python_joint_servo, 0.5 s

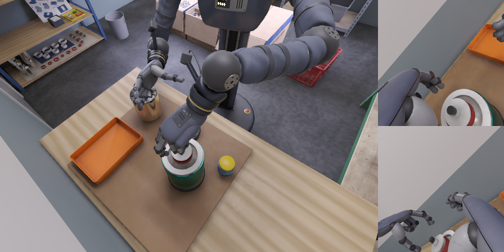R joints 15 22 -22 123 2 -40 112, 582 -91 297, 57 82 -4, 82 -57 0, 96, tips 15 -26 115, 21 119 116, 4 119 117, -13 120 113, -28 116 94. L joints 83 13 -67 59 70 -67 4, 702 10 265, 0 0 -100, -78 62 0, 72, tips 15 -3 124, 24 -90 125, 6 -90 125, -10 -40 66, -21 -39 60. Torso joints 701. Base. Camera 901 138 701, -49 -23 -84, -35 94 -6
right.servo_j([0.257, 0.388, -0.383, 2.141, 0.039, -0.701, 1.962])
right.gripper.move(0.096)
right.move_thumb(0.015, -0.026, 0.115)
right.move_index(0.021, 0.119, 0.116)
right.move_middle(0.004, 0.119, 0.117)
right.move_ring(-0.013, 0.120, 0.113)
right.move_little(-0.028, 0.116, 0.094)
left.servo_j([1.449, 0.219, -1.174, 1.027, 1.223, -1.172, 0.077])
left.gripper.move(0.072)
left.move_thumb(0.015, -0.003, 0.124)
left.move_index(0.024, -0.090, 0.125)
left.move_middle(0.006, -0.090, 0.125)
left.move_ring(-0.010, -0.040, 0.066)
left.move_little(-0.021, -0.039, 0.060)
torso.move(0.701)
base.move(0.000, 0.000, 0.000)

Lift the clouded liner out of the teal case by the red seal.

right.servo_j([0.258, 0.388, -0.383, 2.141, 0.039, -0.701, 1.961])
right.move_ring(-0.013, 0.120, 0.114)
right.move_little(-0.028, 0.116, 0.093)
left.servo_j([1.393, 0.230, -1.183, 1.042, 1.193, -1.124, 0.078])
left.gripper.move(0.073)
left.move_little(-0.022, -0.039, 0.059)
